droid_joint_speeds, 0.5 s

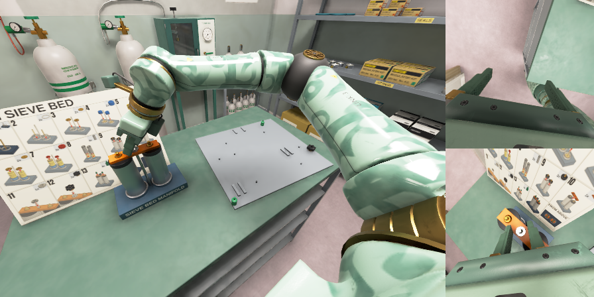R joints 114 32 -94 99 -106 70 -3, 563 -36 195, 33 44 -84, 80 -60 0, 31. L joints 157 74 -128 110 154 -126 77, 409 407 232, 0 0 -100, 0 -100 0, 110. Torso joints 276. Base. Head -34 40. Camera 162 -48 460, 63 -43 -65, -56 -83 0

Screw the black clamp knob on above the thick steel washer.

[0.03, 0.03, 0.01, 0.02, 0.03, 0.03, -0.03, 0.72, 0.00, 0.00, 0.00, 0.00, 0.00, 0.00, 0.00, 0.00, 0.000, 0.000, 0.000, 0.000, 0.00, 0.00]
